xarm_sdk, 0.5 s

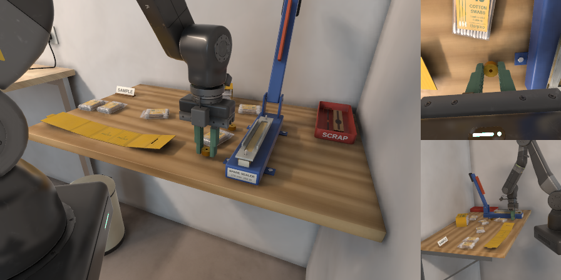R 379 191 25, -1 0 -100, 83 -56 -1, 23. Base. Camera 291 -281 309, 18 86 -47, 98 -20 1
arm.set_servo_cartesian([379.0, 190.6, 25.0, -179.6, 0.2, 55.8])
arm.set_gripper_position(178)
base.move(0.0, 0.0, 0.0)

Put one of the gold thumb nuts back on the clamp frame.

arm.set_servo_cartesian([388.0, 178.1, 100.3, -180.0, 0.4, 72.0])
arm.set_gripper_position(1)
base.move(0.0, -0.1, 0.0)
